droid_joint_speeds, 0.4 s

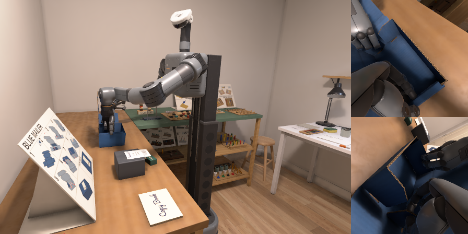R joints 0 43 -20 116 61 -55 -67, 506 -192 45, 43 -1 -90, 9 100 3, 0, tips 17 37 107, 24 50 108, 6 45 64, -14 43 56. L joints 57 34 -71 101 66 -78 -17, 482 16 74, 2 48 -88, 3 88 48, 10, tips 17 -28 123, 24 -54 123, 6 -55 123, -14 -43 57. Torso joints 748. Base. Camera 551 1112 452, -37 -89 -25, -93 37 4

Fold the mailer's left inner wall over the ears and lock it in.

[-0.01, 0.00, 0.00, 0.01, -0.01, 0.00, 0.01, 1.00, 0.000, 0.000, 0.000, 0.000, 0.000, 0.000, 0.000, 0.000, 0.000, 0.000, 0.000, 0.000, -0.06, 0.07, 0.06, 0.07, 0.05, 0.06, -0.04, 0.84, -0.005, 0.050, 0.012, 0.000, -0.011, 0.001, 0.000, -0.006, 0.004, 0.000, 0.000, 0.000, 0.000, 0.000, 0.000, -0.002]
